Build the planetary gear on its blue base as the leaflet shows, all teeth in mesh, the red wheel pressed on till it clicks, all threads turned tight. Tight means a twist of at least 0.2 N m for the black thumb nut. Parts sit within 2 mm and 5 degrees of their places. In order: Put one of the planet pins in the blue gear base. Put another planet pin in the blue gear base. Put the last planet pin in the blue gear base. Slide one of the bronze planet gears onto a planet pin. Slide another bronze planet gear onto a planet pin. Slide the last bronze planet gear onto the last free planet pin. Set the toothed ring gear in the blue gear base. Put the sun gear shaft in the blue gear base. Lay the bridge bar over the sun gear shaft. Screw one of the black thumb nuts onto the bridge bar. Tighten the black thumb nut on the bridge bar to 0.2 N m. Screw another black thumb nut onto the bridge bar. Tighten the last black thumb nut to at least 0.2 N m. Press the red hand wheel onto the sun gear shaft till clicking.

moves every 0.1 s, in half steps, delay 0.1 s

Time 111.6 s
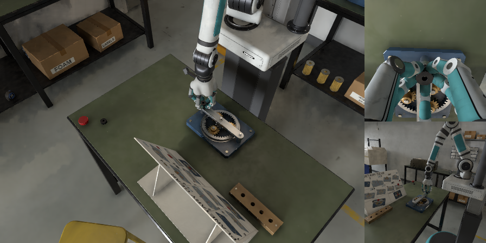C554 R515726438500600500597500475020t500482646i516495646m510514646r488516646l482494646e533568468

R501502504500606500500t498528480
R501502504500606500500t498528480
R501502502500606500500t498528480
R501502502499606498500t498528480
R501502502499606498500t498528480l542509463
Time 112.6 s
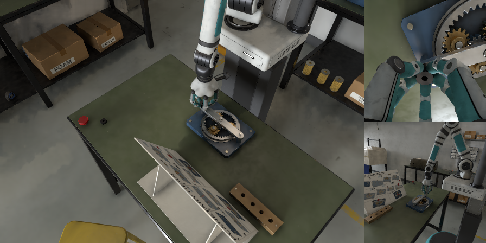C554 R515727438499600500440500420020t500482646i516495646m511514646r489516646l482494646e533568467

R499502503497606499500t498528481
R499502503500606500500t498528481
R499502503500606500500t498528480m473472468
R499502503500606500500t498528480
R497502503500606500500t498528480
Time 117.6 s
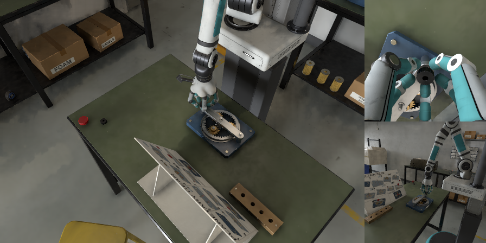C554 R515727438500600500590500543030t500477646i522493647m514519646r487518647l477492646e533568467

R501498502500464500500t500505500i495502500m497496500l505502500
Rt500502499i498500499m499498499l502501499
Rt500515492i482505489m489484489r512484489l519507489
Rt500523485i471509478m482475479r519475478l529510479
R501498504500528500500t500523485i471509478m482476479r520474477l529510478
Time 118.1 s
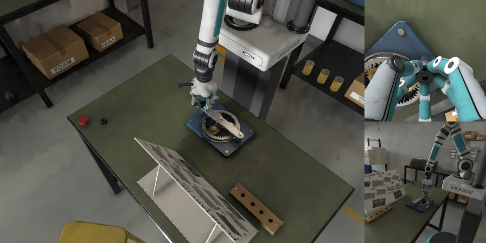C554 R515727438500600500577500564022t500481647i518495646m511515646r488515647l482494646e533568467

R501498504500570500500i471509479l529509479
R501496504500596500500m481478480l529507479
R501496504500604500500t500524484i469511476m479475477r520472474l533508476
R499496504500606500500t500528480i464512469m476471470r523468467l537509469
R499496503500606500500t500530478i463513467m475470468r524467465l539509467
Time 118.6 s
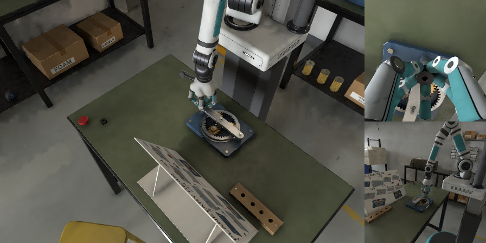C554 R515727438500600500600500497021t500482646i517494646m512514646r489515646l482495646e533568467

R501496502500604500500
R501496502500604500500t500529479
R499496503500604500500m474471469
R499496503500604500500
R499496503500606500500
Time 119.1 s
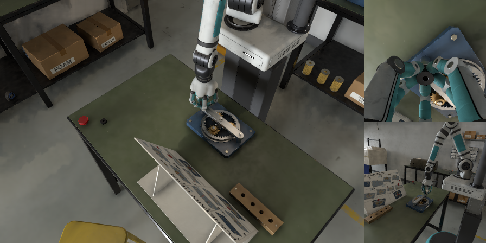C554 R515727438500600500545500411020t500482646i517495645m512514645r489515646l482495646e533568467

R499496503500606500500
R499496503500604500500
R499496503500604500500
R499496503500606500500r525467465l539508468
R499496503500606500500
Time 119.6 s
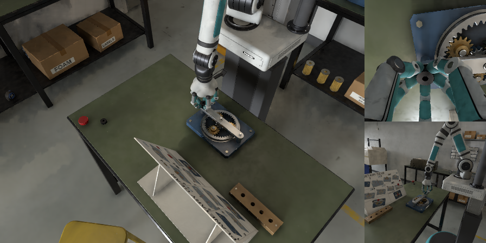C554 R515727438500600500460500408020t500482646i517495645m512514645r489515646l482495646e533568467

R499496503500604500500
R499496504500604500500m473472469
R499496504500604500500
R499496504500604500500
R498496505500606500500
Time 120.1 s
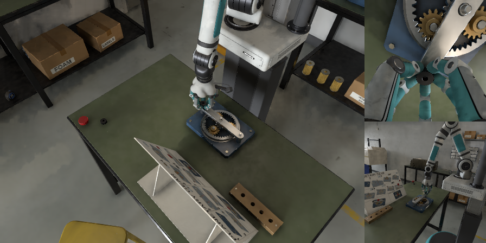C554 R515727438500600500402500482020t500482646i517495645m511514645r489515646l482494646e533568467

R499496504500606500500
R499496504500604500500
R499496504500604500500
R499496504500606500500
R500496506500606500500
